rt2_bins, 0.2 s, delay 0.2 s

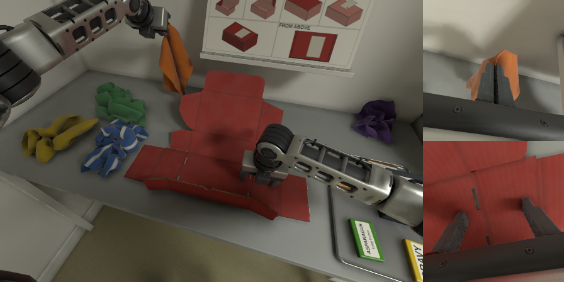R 417 -83 856, 14 -1 -99, -10 -99 0, 80. L 755 270 1136, 80 -4 -59, -7 -100 -2, 2. Base. Head 9 49. Camera 115 12 1357, 65 10 -75, 15 -99 0

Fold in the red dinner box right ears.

0 128 128 128 128 128 128 69 128 128 128 128 128 128 242 128 128 128 128 128
